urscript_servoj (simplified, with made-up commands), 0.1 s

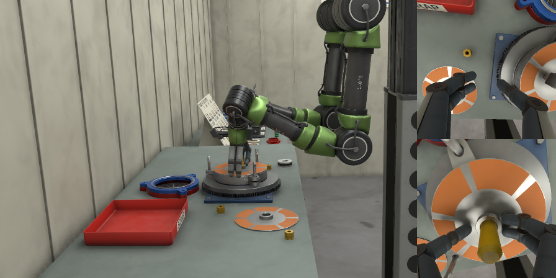R joints -25 1 112 30 -85 135, 439 6 76, 0 0 -100, -26 -97 0, 45, tips 0 -31 128, 12 31 130, -12 31 130. L joints 6 -3 123 47 -112 103, 438 178 120, 11 -4 -99, -1 -100 4, 36, tips 0 27 145, 12 -26 146, -12 -26 147. Torso joints 673. Base. Camera 301 1611 519, 15 -97 -20, -99 -14 -6
right: servoj([-0.4341, 0.0162, 1.9536, 0.5201, -1.4853, 2.3518])
right: rq_move(163)
right: set_thumb([0.000, -0.031, 0.128])
right: set_index([0.012, 0.031, 0.130])
right: set_middle([-0.012, 0.031, 0.130])
left: servoj([0.1101, -0.0459, 2.1462, 0.8204, -1.9467, 1.7957])
left: rq_move(183)
left: set_thumb([0.000, 0.027, 0.145])
left: set_index([0.012, -0.026, 0.146])
left: set_middle([-0.012, -0.026, 0.147])
set_torso([0.673])
set_base([0.000, 0.000, 0.0000])

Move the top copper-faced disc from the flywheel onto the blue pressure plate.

right: servoj([-0.4343, 0.0168, 1.9453, 0.5174, -1.4834, 2.3491])
right: rq_move(159)
right: set_thumb([0.000, -0.032, 0.130])
right: set_middle([-0.012, 0.031, 0.131])
left: servoj([0.1100, -0.0436, 2.1449, 0.8210, -1.9477, 1.7970])
left: rq_move(182)
left: set_middle([-0.012, -0.027, 0.147])
set_base([0.000, 0.000, -0.0001])
